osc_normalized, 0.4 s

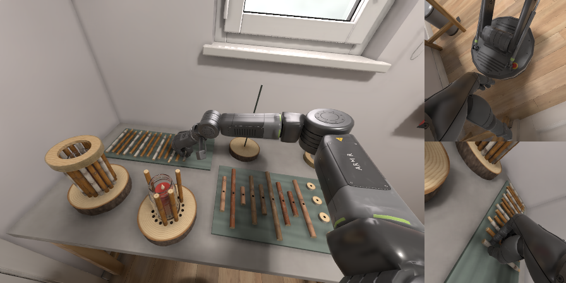R 597 -136 809, 23 -12 -97, 47 88 0, 0, tips 15 36 125, 16 52 126, 6 43 74, -10 40 66, -21 39 60. L 220 262 639, 16 45 -88, 38 79 48, 96, tips 15 12 123, 21 -106 124, 4 -106 125, -13 -107 122, -28 -104 102. Base. Head -24 32. Camera 158 -36 1271, 67 -35 -65, -40 -91 7

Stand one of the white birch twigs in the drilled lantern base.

[-0.132, 0.070, 0.002, 0.000, 0.000, 0.000, 0.99, 0.000, 0.000, 0.000, 0.000, 0.000, 0.000, 0.000, 0.000, -0.014, 0.000, 0.000, -0.012, -0.001, 0.003, -0.013, 0.000, 0.000, 0.000, 0.000, 0.000, 0.000, -1.00, 0.000, 0.000, 0.000, 0.000, 0.000, 0.000, 0.000, 0.000, 0.000, 0.000, 0.000, 0.000, 0.000, 0.000, 0.000, 0.000, 0.000, 0.000, 0.000, 0.000]
